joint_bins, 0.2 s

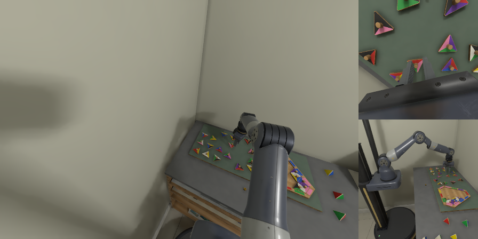R joints -7 67 45 -1 68 118, 678 69 76, -1 -1 -100, -93 37 1, 24. Torso joints 584. Base. Camera 18 191 768, 68 33 -66, 44 -90 0

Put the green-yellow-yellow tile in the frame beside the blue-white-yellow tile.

115 136 113 138 128 137 55 128 128 128 128
